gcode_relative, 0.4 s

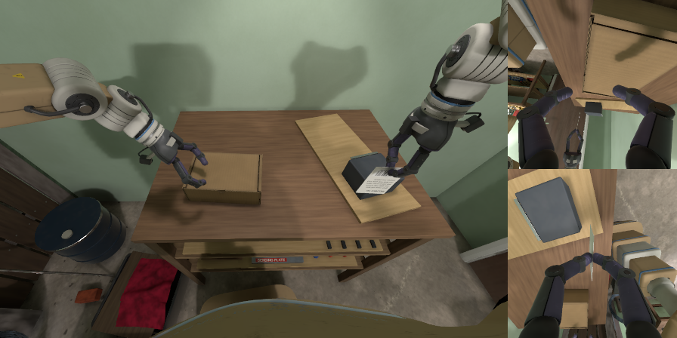R 324 -365 203, -3 1 -100, -98 20 3, 0, tips 0 -7 145, 0 5 146. L 436 73 132, -12 -57 -81, 99 -2 -13, 59, tips 0 38 138, 0 -38 138. Base. Head -9 50. Camera 95 -12 542, 63 -9 -77, -15 -99 0

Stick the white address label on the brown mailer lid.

T1 G91 G1 X-0.2 Y2.3 Z0.9 A0.0 B0.0 C0.0 S0.2
T2 G91 G1 X-0.2 Y2.1 Z-0.1 A0.0 B0.0 C0.0 S59.3
M100 (base) 13.8 72.2 -7.0
